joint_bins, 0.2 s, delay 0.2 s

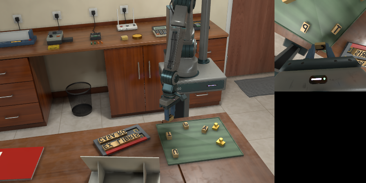R joints 17 31 -10 131 17 19 -83, 393 -162 80, 0 0 -100, 66 -75 0, 35. Torso joints 525. Base. Camera 1617 -417 928, -87 7 -49, 11 99 -5

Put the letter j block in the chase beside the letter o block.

130 135 114 116 142 138 160 62 128 128 128 128
